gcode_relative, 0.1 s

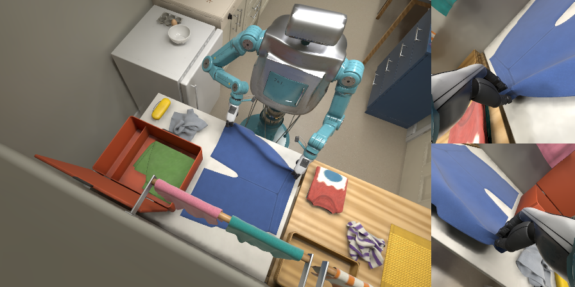R 349 -191 93, 0 0 -100, 100 0 0, 0, tips 16 38 125, 22 52 126, 5 53 125. L 452 224 65, 0 0 -100, -100 0 0, 2, tips 15 -38 125, 21 -54 126, 5 -55 126. Base. Camera 986 0 1278, -38 -17 -91, -43 90 2

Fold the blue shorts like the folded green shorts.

T2 G91 G1 X0.0 Y0.0 Z0.0 A0.0 B0.0 C0.0 S0.0
M100 (base) -15.8 0.0 0.0
